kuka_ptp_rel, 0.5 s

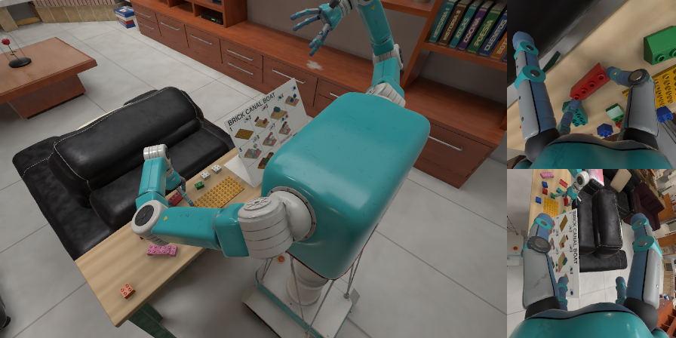R joints 37 80 24 118 -61 85 -89, 356 -307 504, 48 69 -54, 82 -58 -1, 126, tips 0 -73 123, 72 0 123, 0 72 123, -72 0 123. L joints 57 34 -54 68 -111 91 -46, 523 227 25, -10 -2 -99, 9 -100 1, 57, tips 0 36 123, 90 0 114, 0 -35 123, -90 0 114. Torso joints 450. Base. Camera -119 489 858, 45 -50 -74, -76 -65 -2

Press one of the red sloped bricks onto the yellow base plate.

R: PTP_REL {A1 0.06, A2 0.03, A3 -0.05, A4 -0.05, A5 0.02, A6 0.00, A7 -0.01}
L: PTP_REL {A1 -2.00, A2 8.33, A3 -0.78, A4 21.93, A5 -3.82, A6 -1.86, A7 -6.08}
L: GRIP(42.3)
L: SET_index({index_x -5.7, index_y 0.0, index_z 3.3})
L: SET_ring({ring_x 5.7, ring_y 0.0, ring_z 3.3})
